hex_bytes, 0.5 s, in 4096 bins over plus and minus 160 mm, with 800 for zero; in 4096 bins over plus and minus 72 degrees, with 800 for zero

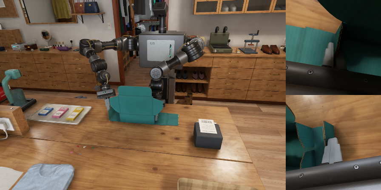R -237 582 948, 16 84 -52, -97 22 5, 0. L 54 620 877, -9 86 -50, -98 0 17, 2. Base. Camera 638, -2 46 89, 100 3 0

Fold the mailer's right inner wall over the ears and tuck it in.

8247827EC7F68017F6FFD800800800800800800FFF800800800
